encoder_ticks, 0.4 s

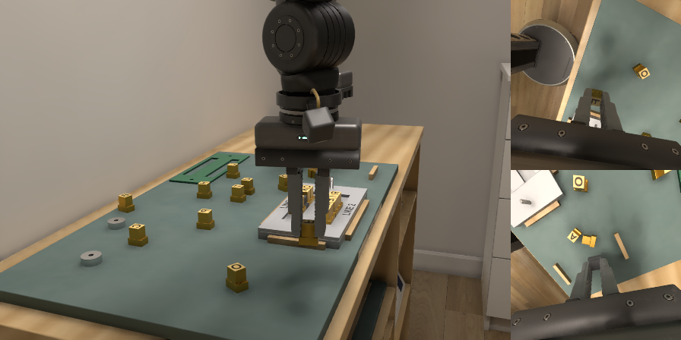R joints 108 24 -121 113 -62 8 -83, 474 -189 90, -3 -1 -100, 98 -20 -2, 15. L joints 107 27 -121 140 -63 -7 -60, 355 206 79, 0 0 -100, 97 22 0, 15. Torso joints 741. Base. Camera 165 732 307, 42 -86 -28, -90 -43 -3
3276,2319,668,3332,1339,2136,1106,15,3262,2353,671,3639,1328,1964,1367,15,741,0,0,2048

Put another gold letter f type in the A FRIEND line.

3277,2320,668,3335,1338,2135,1108,0,3279,2266,695,3590,1354,2025,1856,0,740,0,0,2048
